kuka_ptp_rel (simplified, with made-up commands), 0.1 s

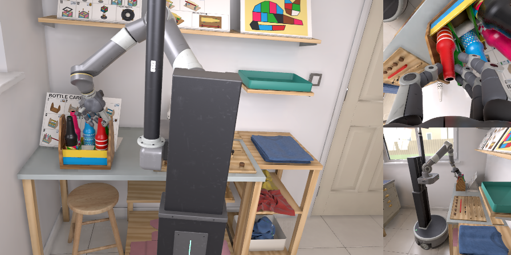R joints -32 46 46 105 -92 75 36, 395 455 241, 44 -13 -89, 50 86 12, 24, tips 0 -22 175, 30 33 178, 0 26 179, -30 33 178. Torso joints 844. Base. Camera -971 51 814, 92 -2 -38, 1 -100 9

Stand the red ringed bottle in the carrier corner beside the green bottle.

PTP_REL {A1 -0.02, A2 0.08, A3 -0.06, A4 0.02, A5 -0.06, A6 -0.07, A7 0.09}
GRIP(9.1)
